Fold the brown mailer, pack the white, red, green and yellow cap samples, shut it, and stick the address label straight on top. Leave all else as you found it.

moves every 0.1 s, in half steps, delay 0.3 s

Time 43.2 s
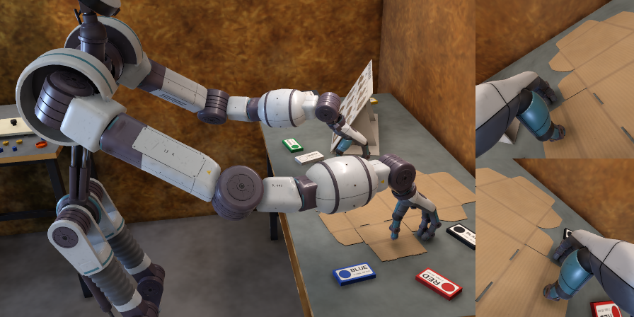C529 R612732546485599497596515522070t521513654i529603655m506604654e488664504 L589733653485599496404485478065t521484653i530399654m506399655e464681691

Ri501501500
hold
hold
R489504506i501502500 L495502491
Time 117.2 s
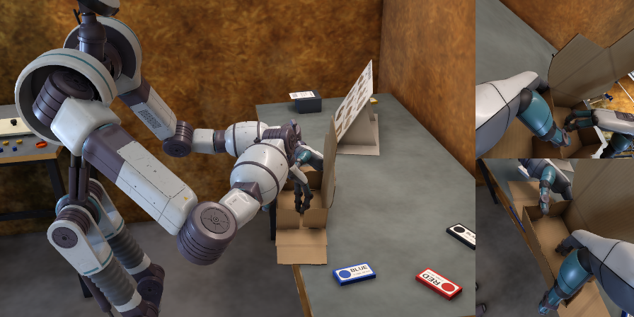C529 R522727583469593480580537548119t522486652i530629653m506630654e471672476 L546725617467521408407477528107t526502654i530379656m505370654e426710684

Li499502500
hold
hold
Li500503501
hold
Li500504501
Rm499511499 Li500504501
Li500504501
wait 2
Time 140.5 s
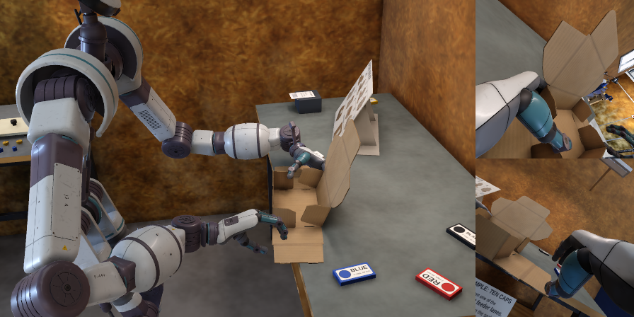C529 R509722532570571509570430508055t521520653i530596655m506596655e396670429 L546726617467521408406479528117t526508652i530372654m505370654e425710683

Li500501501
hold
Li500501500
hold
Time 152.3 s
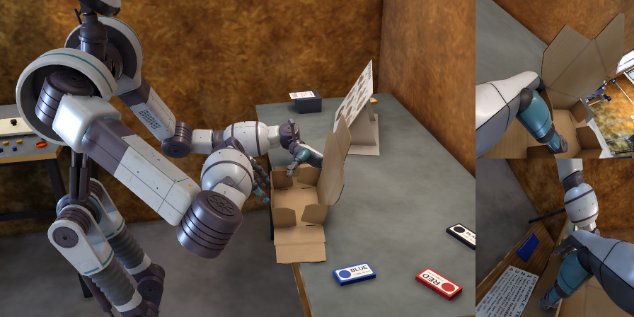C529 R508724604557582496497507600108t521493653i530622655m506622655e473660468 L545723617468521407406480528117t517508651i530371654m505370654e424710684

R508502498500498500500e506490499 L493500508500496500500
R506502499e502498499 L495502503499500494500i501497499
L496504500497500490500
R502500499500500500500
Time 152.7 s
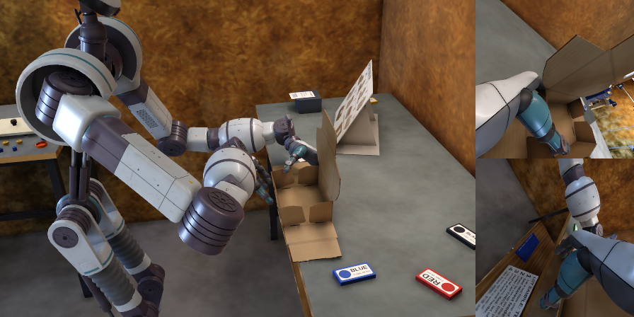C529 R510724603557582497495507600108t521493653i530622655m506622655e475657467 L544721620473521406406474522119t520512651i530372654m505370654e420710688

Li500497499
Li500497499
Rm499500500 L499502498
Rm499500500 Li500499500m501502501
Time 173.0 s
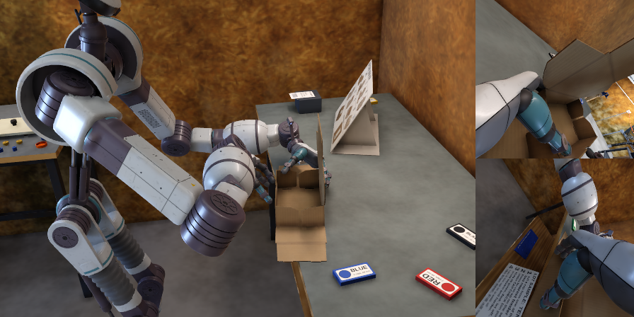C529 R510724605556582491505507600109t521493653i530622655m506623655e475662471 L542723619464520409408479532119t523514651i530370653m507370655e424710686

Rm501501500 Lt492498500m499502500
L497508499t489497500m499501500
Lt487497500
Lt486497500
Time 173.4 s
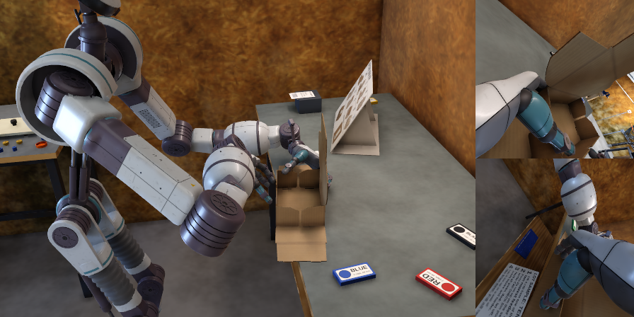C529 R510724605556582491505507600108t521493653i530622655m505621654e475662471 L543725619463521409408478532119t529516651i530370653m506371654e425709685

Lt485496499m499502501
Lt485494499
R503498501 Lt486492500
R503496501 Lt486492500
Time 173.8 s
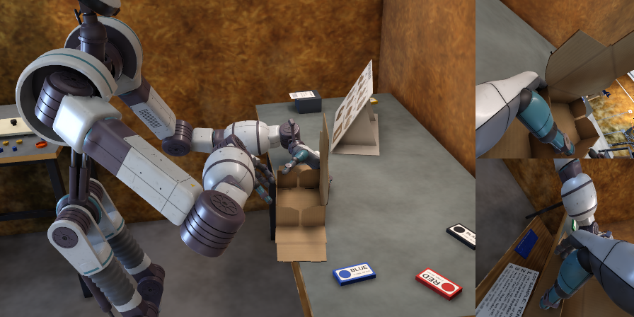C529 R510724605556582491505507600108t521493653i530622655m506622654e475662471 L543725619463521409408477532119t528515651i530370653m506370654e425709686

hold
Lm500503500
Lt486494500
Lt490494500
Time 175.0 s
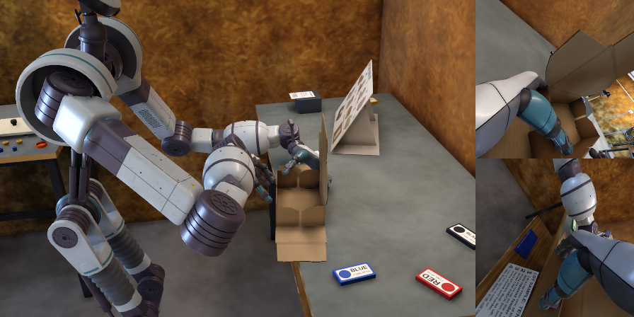C529 R510723605556582491505507600108t521493653i530622655m506622654e475662471 L543725619464521409408478532119t526513651i530370653m506369654e425710686

hold
hold
hold
hold
hold
hold
Lm499504500
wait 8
Lm500503501
hold
hold
hold
hold
hold
Lm499504501
hold
hold
hold
hold
hold
hold
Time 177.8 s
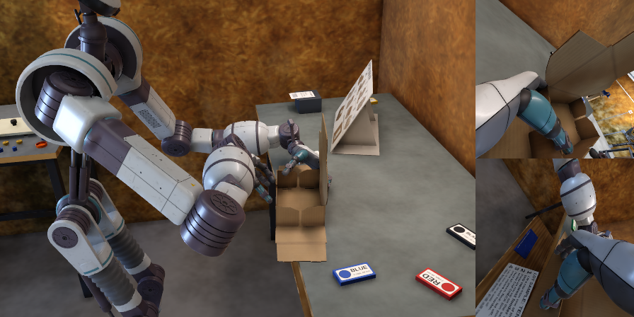C529 R510723605556582491505507600108t521493653i530622655m506622654e475662471 L543725619464521409408478532119t526513651i530370653m506370655e425710686

hold
Lm500504500
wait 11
Lm500503501
hold
hold
hold
hold
hold
hold
Lm499504501
hold
hold
R478502496502496499500t500502500i500499500m500496501 L500510500
R456500489504494500500t500506500i500495500m500493501 L500512500
R456500471513504502500t500509500i500492500m500490500 L499512498t492495500
R477496456520520503500t500510500i500490500m500489500 Lm500503500
R490498447524528503500t500510499i500491499m500489499
R492498446526530502500t500510500i500491500m500489500
R490498447524532503500t500510500i500490500m500489500e420526443
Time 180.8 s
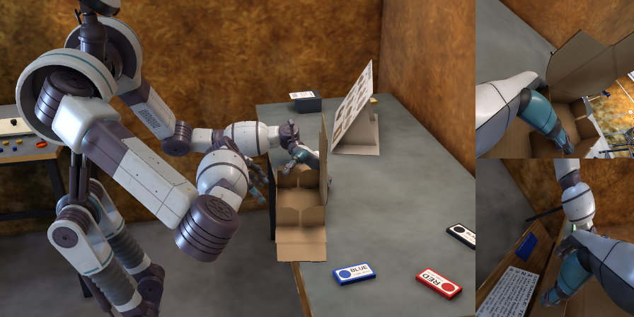C529 R504723603556583495504503600097t521499654i530617655m506615655e471664467 L543725619464521409408478532119t527513651i530370653m506370655e425710686

R490498447524532503500t500510500i500490500m500495500 Lm499503500
R491496448524532503500t500509500i500491500m500495500
R489500445524532503500t500502500i500496500m500497500
R490498447523532501500t500502500i500497500
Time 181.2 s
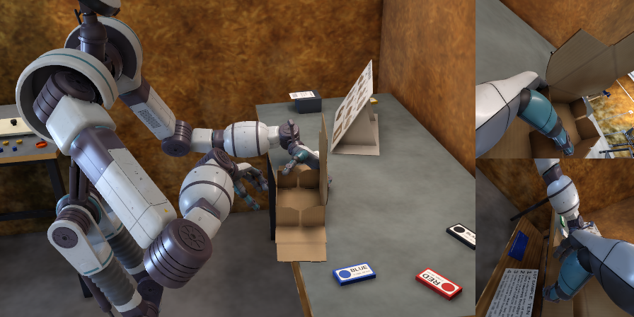C529 R501723593553585498524487596071t521511653i530605655m506601655e455670455 L543726619464521409408478532119t527514650i530370653m506370654e425710686

R490498447523530501500i500497500
R490498447524530503500t500509499i500493499m500497499 Lm498503501
R491500444524532503500t500501500i500499500m500499500e424504463
R491500444523532501500i500502500m500501500e427502469
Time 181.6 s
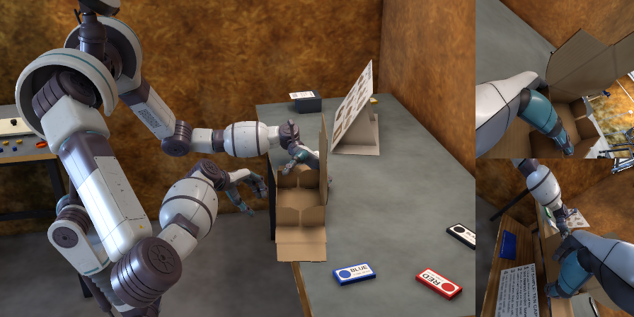C529 R498722582551586501545473585058t521518653i530597655m506596655e439674446 L543726619464521409408478532119t527514650i530370653m506370654e425709686

R493500445525532500500t500497500m500501500e429500472 Lm499503501
R500500441524532499500m500501500
R511502435524532494500
R522502430522530491500
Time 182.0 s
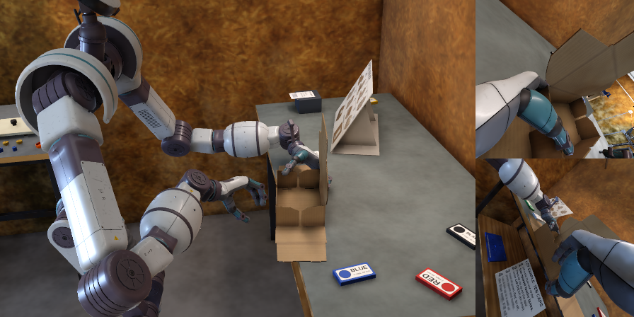C529 R496721571549587505562461568053t521521653i530594655m506595654e423675439 L543726619464521409408478532119t527514650i530370653m505370654e425710686

R531504427522530486500
R538504426523530483500e449492484 Lm500503500
R539506425523528483500
R540504427520528483500
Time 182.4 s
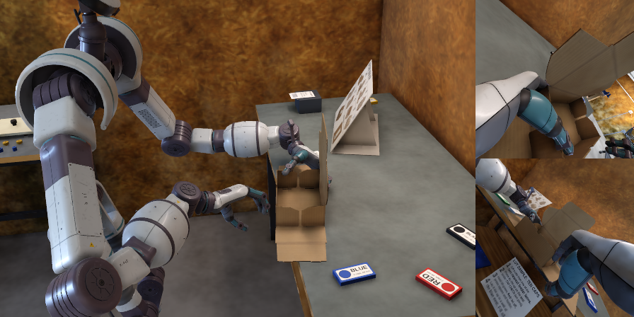C529 R497721559553584509573449546055t521520653i530596655m506596654e409673433 L543726619464521409408478532119t527514650i530370653m505370655e425710686

R537506433518526483500
R531504447516522487500
R522504461511516492500 Lm500503501
R513502482
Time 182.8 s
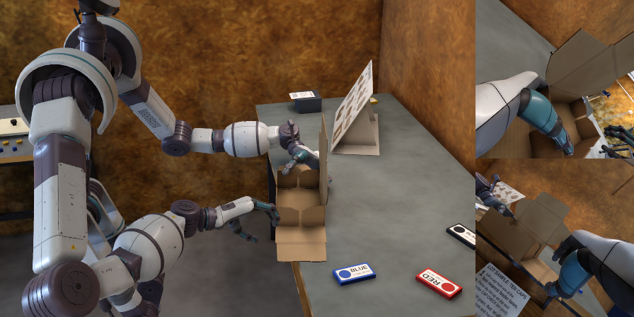C529 R505721544564576511573436523055t521520653i530596655m506596654e400671431 L543726619464521409408478532119t527514650i530370653m506370654e425709685

R505504493
hold
hold
hold
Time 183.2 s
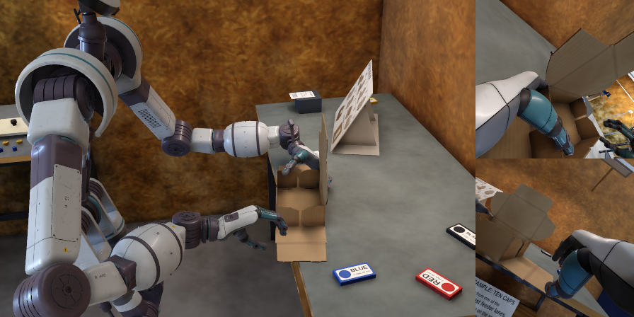C529 R509721536569571510571430509055t521520653i530596655m506596654e396672431 L543726619464521409408478532119t527514650i530370653m506370654e425709685

hold
hold
R503502501
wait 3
R502526499 L500512500
R503552501e498522513 L500516500
R504570500e499530519
R512566501e501530520 Lm499503500
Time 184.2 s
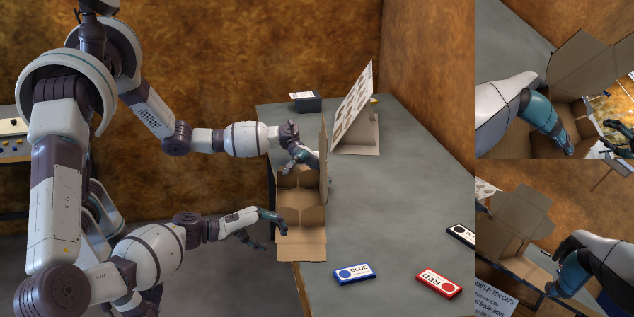C529 R510721535570571510571430509055t521520653i530596655m506596654e396673431 L543726619464521409408478532119t527514650i530370653m506370655e425709686

R529548498e508524519 Lt489494501
R544526497e518518517
R550496496e524506508
R544476497500500500500e523496501
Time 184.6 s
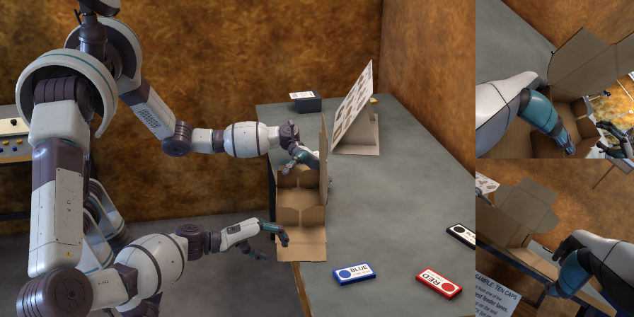C529 R510733535570571510571430509055t521520653i530596655m506596654e396678434 L543726619464521409408477532119t530514650i530370653m506370655e425710686

R531452499e521486493
R520436503e519478488
R511428512e519478488
R509420522e521482493
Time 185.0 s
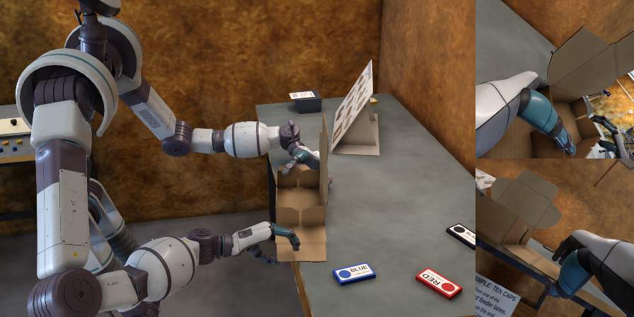C529 R519734535570571510570430509055t521520653i530596655m506596654e400680436 L543726619463521409408477532119t531515651i530370653m506370654e425710686

R509418534503500501500e524492499
R509418543505500502500t500502500e529502507
R509424552508500503500e533514516
R508428559510500502500e538522525 Lm499503501
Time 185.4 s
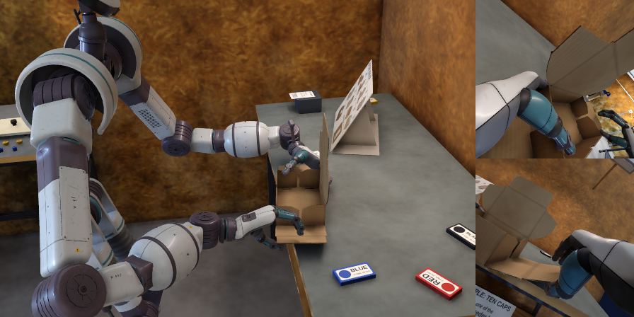C529 R522720537570571510570429509057t521519653i530596655m506596654e403676434 L543726619463521409408478532119t530514651i530370653m506370654e425709685

R507440569510500502500t500502501e540534538
R508448575510500502500e544544549
R509462577509500500500t501502500e541548555
R509476572509500500500e537548557
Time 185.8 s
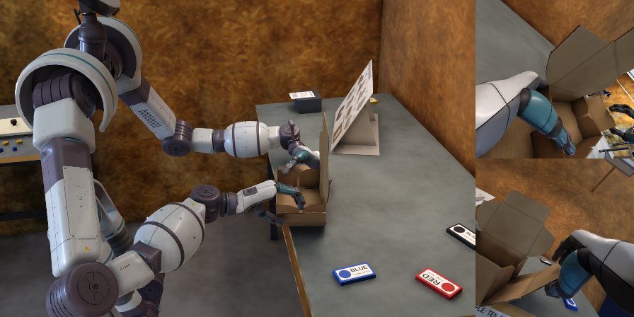C529 R523704546569571513571430505056t521520653i530596655m506596654e410678437 L543726620463521409408477532119t530515651i530370653m506370654e425709686

R506486562507500501500e530540552
R506492549505500502500e524532542
R504496529
hold
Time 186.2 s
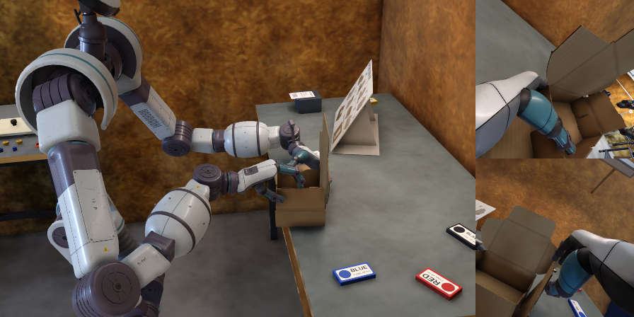C529 R524696561569570518571430501055t521521653i530596655m506596654e418687447 L543726619463521409408477532119t530514651i530370653m506370655e425709686

hold
R502500499
Rt502500500
hold
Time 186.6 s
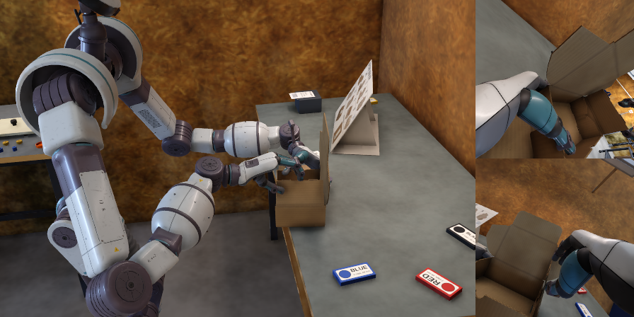C529 R525695568568570519572430499054t521521653i530596655m506596654e421691452 L543726619463521409408477532119t530514651i530370653m506370655e425709686

hold
Rt501499500
hold
hold
hold
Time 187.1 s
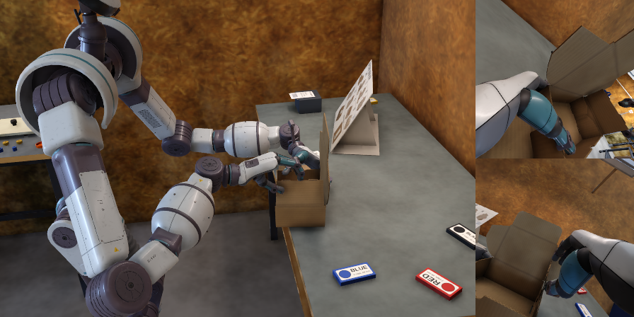C529 R525695568568570519572430499055t522521653i530596655m506596654e421691452 L543726619464521409408477532119t530514651i530370653m505370655e425709686

Lm500504500
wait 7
Lm500503501
Rt500499500
hold
hold
hold
hold
hold
Rt501500500
hold
hold
hold
hold
hold
Lm500504500
hold
hold
hold
hold
Rt501501501
hold
Lm500503501
hold
hold
Rt501500499 Lm500504501
hold
hold
hold
hold
hold
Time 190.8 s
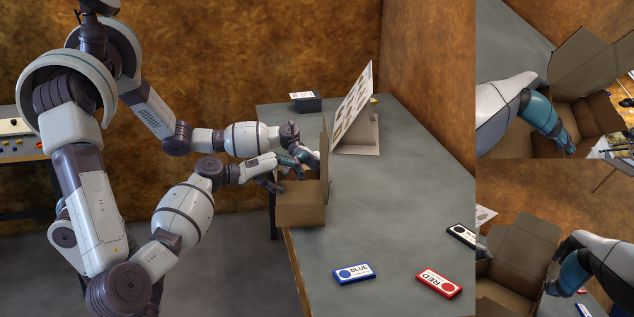C529 R525695568568570519572430499055t522520653i530596655m506596654e421691452 L543726619463521409408477532119t530514651i530370653m506370655e425709686

hold
Rt501500500
Rt500499500
Rt500499500
Rt500500501
Rt500501500
Rt500501500
Lm499503500
hold
Rt501500500
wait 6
Lm500504501
hold
hold
hold
hold
hold
Rt502500500
Lm500503500
hold
Rt501500500
hold
hold
hold
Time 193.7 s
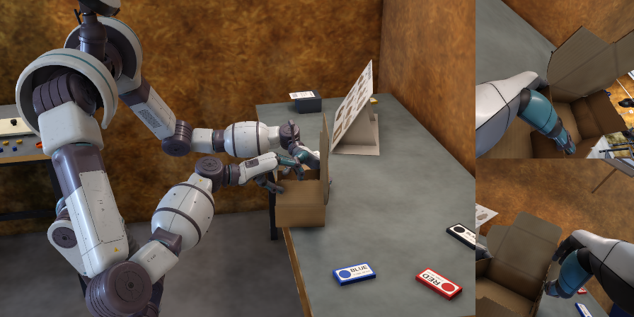C529 R525695568568570519572430499055t522520653i530596655m506596654e421691452 L543726619463521409408477532119t530514651i530370653m506370654e425709686

Rt500500499
hold
hold
Rt500500501
hold
hold
Lm500503501
hold
hold
Rt500501500 Lm500504501
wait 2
R509510520500498500500 L497514499
R513520541500496500500 L497516499
R515528551496494502500
R516526543492492502500e527508526
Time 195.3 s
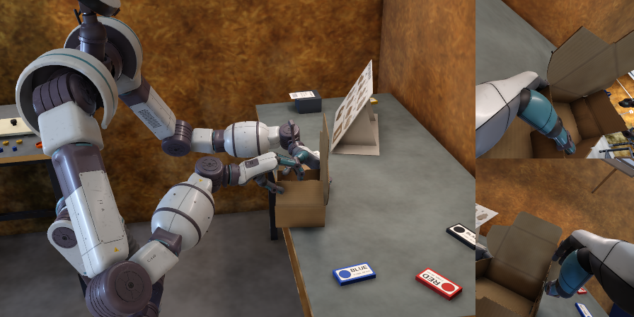C529 R525695568568570519572430499055t521520654i530596655m506596654e421691452 L543726619464521409408477532119t530514651i530370653m506370655e425709686

R518524525483488507500t502499500e538486503 L499514498
R515520508473486510500e545468487 Lm499504500
R514520497468484512500t503499500
R515518494466484513500 Lm499503500
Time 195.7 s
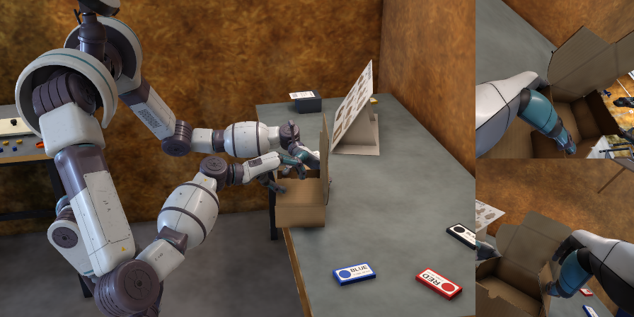C529 R527699576567571520572431504054t520521653i530596655m506596654e425694458 L543727619464521409408477532119t532514651i530370653m506370655e425709686

R515520494465484514500t502497500
R516520496465484514500t502495500i500501500m500501500
R514520497465484514500t502490500i500505500m500505500e554456494
R514520497468482512500t502488500i500507500m500507500e551454494
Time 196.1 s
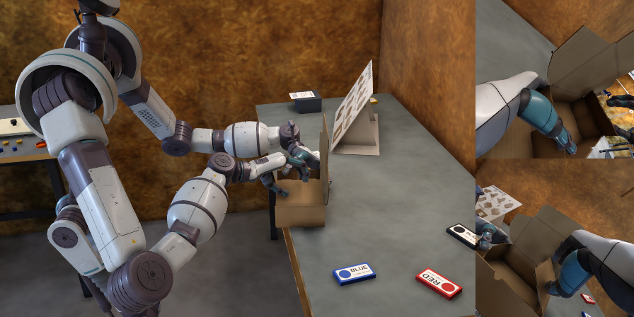C529 R529703576560579511576439525053t521523653i530596655m506596654e434687456 L543727619463521409408477532119t532514651i530370653m506370654e425709685

R512516496472474508500t500492500i500507500
R508516494479468502500t499498500i500505500 Lm499503501
R505514493483464498500t498502500i500503500 Lt487494501m498503501
R503516494485462497500i501502500
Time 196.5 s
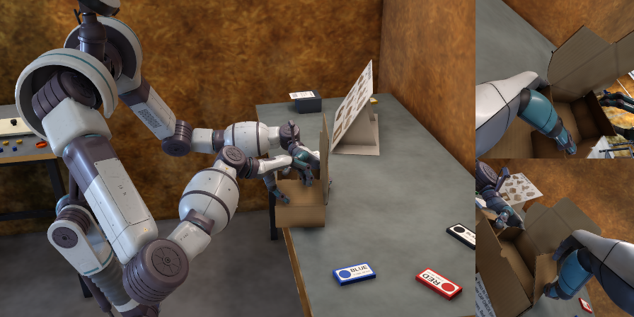C529 R531706574553585497576455546065t523514653i530600655m506600654e444679454 L543727619463521409408477532119t532514651i530370653m506370654e425709685

R505516493484462499500i501500500
R506518494484462499500i501499500
R508522498488462502500i501497500e524438476
R508532503489460506500t500502500i500499500m500498500
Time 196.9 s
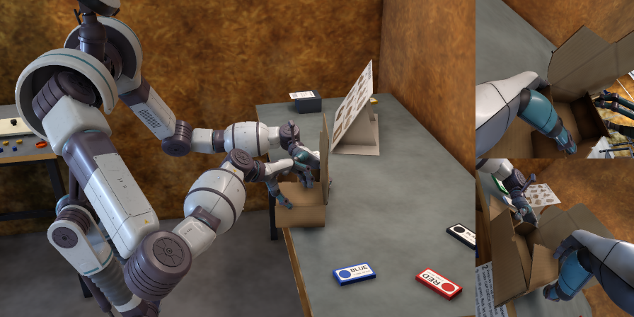C529 R532709573554584497562462569071t522513653i529606655m506603654e447670448 L543727619463521409408477532119t532515651i530370653m506370655e425709686

R511536503489460510500t500505500i500495500m500495500 Lm500503500
R512538505489462513500t500505500i500492500
R511528508483466511500t500505500i501489500m500495500
R506520508478468509500t500504500i501490500m500495500
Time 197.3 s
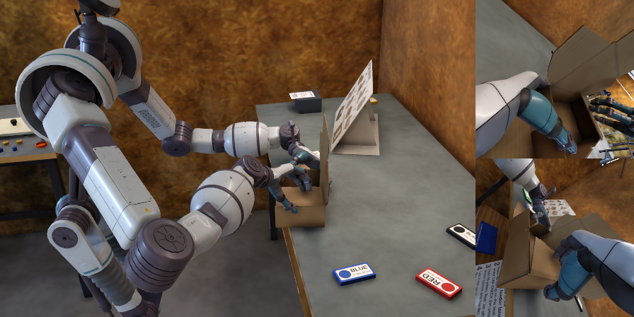C529 R533713573555584503542470586070t521513653i530605654m506603654e451659444 L543727619463521409408477532119t533514651i530370653m505370655e425710685

R505514509475468509500i501495500m500495500
R506514506476472510500t500504500i500502500m500495500
R508516503480480509500t500507500m500495500e559424534
R509518500485490506500t500504500m500495500e540452529
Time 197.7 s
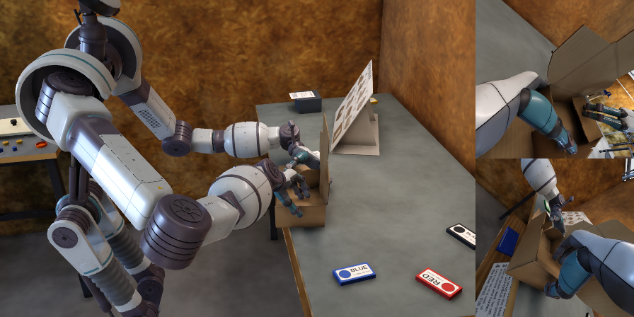C529 R534719575549587506521482596058t521519653i530597655m506596654e462644445 L543727619463521409408477532119t533515651i530370653m506370654e425710686

R513520495488498504500t500503500m500496500e526478523 Lt486494501
R515522494490502503500t500503500i500497500m500499500
R517526493494502506500t500504500i500496500
R518528495497502506500
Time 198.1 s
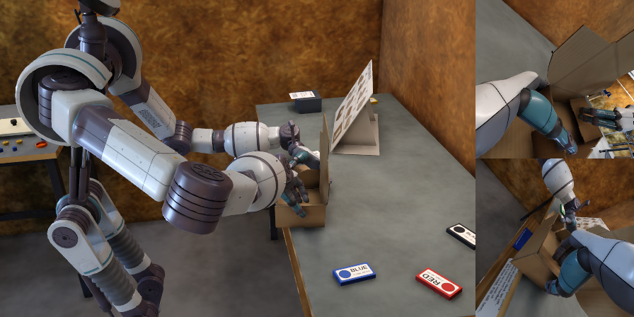C529 R535722575545589501507495600050t521524653i529599655m506590654e472630451 L543727619463521409408477532119t533515651i530370653m506370654e425709685

R518526495497502508500 Lt486494500
R516526496497502508500 Lm500503501
R514524497498502510500
R512524498498500510500
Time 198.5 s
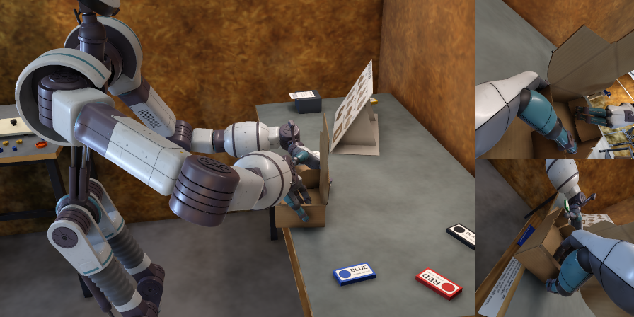C529 R538726574542591497508500600045t522528653i529596655m506590654e476629454 L543727619463521409408477532119t534514651i530370653m506370654e425709685

R507514496501500506500t500503500i500497500m500496500
R503506494504498503500
R500502491507498501500t500503499i500497499
R502500490507498501500t500504499i500497499m500495499
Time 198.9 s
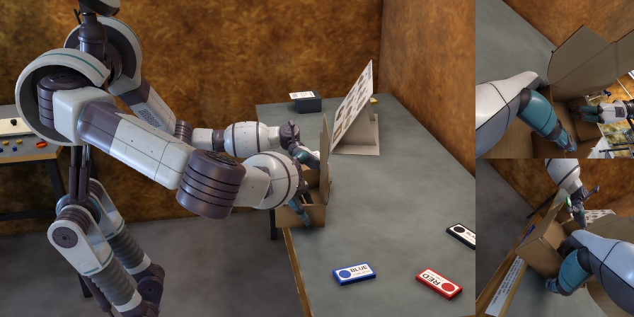C529 R540731573537593496509501600044t522528653i529596655m506590654e479627457 L543727619463521409408477532119t533512651i530370653m506369655e425709686

R500500491509496500500i500497500
R501498493510496497500t500503500i500497500m500495499
R500500491512496496500t500503500i500497500m500495499
R500502491512496496500t500504500i500496500m500495499
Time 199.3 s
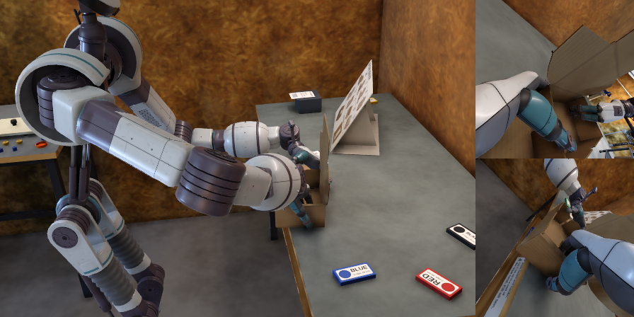C529 R540731572536593500507498600038t522532652i529592654m506588655e478626456 L543727619464521409408477532119t533512651i530370653m506369655e425709686

R500500491512494498500t500505499i500496500m500494499
R500500491512494498500t500506499i500495500m500494499
R502498495512496496500t500506499i500495499m500493499 Li500502500m499504500
R501500493510496497500t500506499i500495499 Li499503500
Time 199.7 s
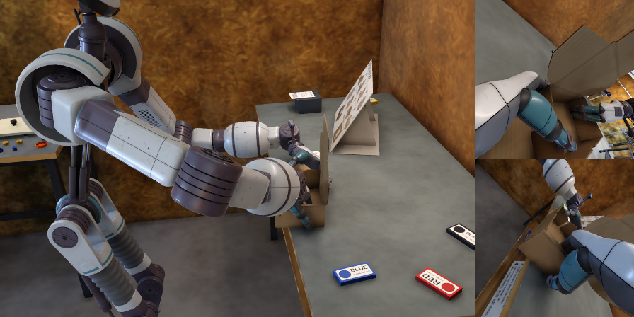C529 R540731571538592508504490599031t522536652i529589654m506586655e477624454 L543727619463521409408477532119t533512651i530370653m506369655e425709686

R501502493506498499500t500506499i500495499m500493499e524448524 Li500501501
R506496494t501506498i500495499m501494498e511470512 Li500499500
Rt500506498i500494499m501493498e499504498 Li500499500
Rt501507498i500495499
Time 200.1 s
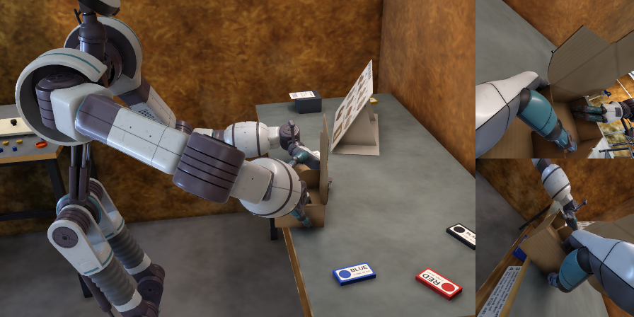C529 R539731570539591516500482598020t522542651i529584654m505581654e480615456 L543727619463521409408477532119t534512651i530372653m506370654e425709686

Ri500496499 Lm500502500
Rt501508498i500497499m500495499 Li500497499
Rt501508498i500496500m500495499 Lm500501500
Rt501510497i500496499m500495498 Li500496499m500500501
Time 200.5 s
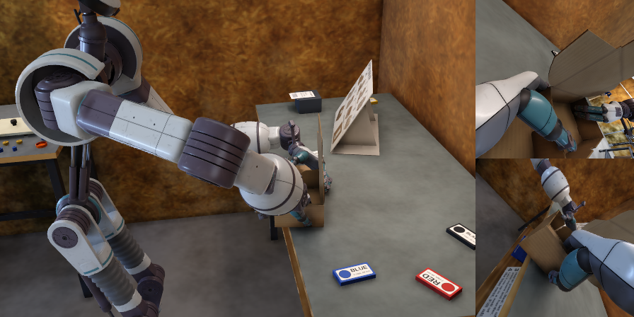C529 R540730569540590517500481598010t522547650i529578653m506576653e481612458 L543727619463521409408477532119t534512651i530373654m505371654e425709685

Rt501511496i500496499m500495498
Rt501513496i500495499m500494498
Li501500500
Rt501514495i500495499m500493498 Li500501500
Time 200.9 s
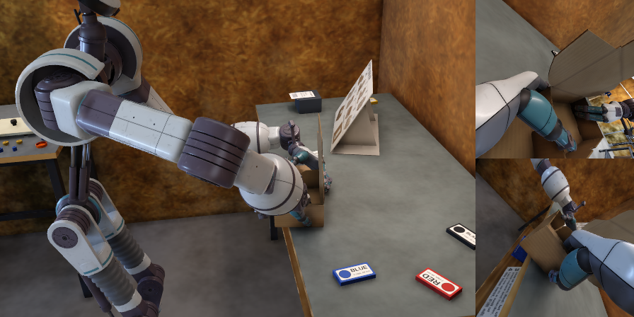C529 R540730569540590517500481598006t522548650i529575652m506574653e481611458 L543727619463521409408477532119t534512651i530371654m506371654e425709685

Rt502516494i500493498m500492498 Lm500500499
R503502501503500501500t502517494i500492498e506492506
R503502501504498500500t502518493i500492497m500491497e509482513
R502500499506498499500t502520492i500491497m501490496 Lt486497500
R502498499506498499500t502521492i500490496
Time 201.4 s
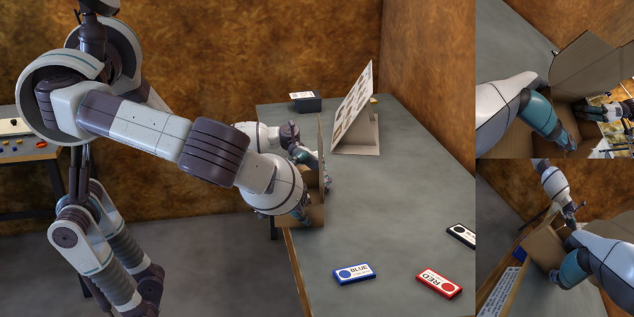C529 R539730569540590517500481598004t522549651i529574652m506573654e481611458 L543727619463521409408477532119t534512651i530370653m506370655e425709686

R500502496505498502500t502522491i500489496e506488508
R501502497505498502500i500488496m500488495e506490506
R501502497t502523491
Rt503523490i499486495 Lm500500501
